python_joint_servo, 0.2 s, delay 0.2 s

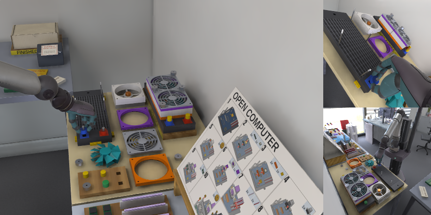R joints -2 1 7 123 7 19 -10, 460 83 62, 0 -1 -100, 97 22 0, 18, tips 15 29 124, 24 61 125, 6 62 125, -10 43 56, -22 41 51. Torso joints 501. Base. Camera 245 -1001 848, 36 76 -54, 91 -41 2
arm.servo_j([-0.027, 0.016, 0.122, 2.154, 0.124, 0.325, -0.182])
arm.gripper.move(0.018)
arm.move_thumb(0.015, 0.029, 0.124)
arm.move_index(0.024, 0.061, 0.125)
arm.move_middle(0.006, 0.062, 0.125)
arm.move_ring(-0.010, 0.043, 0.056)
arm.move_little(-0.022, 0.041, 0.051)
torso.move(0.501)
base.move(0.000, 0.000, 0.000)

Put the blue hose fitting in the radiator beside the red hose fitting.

arm.servo_j([-0.029, 0.039, 0.124, 2.170, 0.127, 0.285, -0.185])
arm.gripper.move(0.003)
arm.move_thumb(0.016, 0.040, 0.121)
arm.move_index(0.023, 0.056, 0.124)
arm.move_middle(0.006, 0.057, 0.123)
arm.move_ring(-0.011, 0.043, 0.056)
arm.move_little(-0.021, 0.041, 0.051)
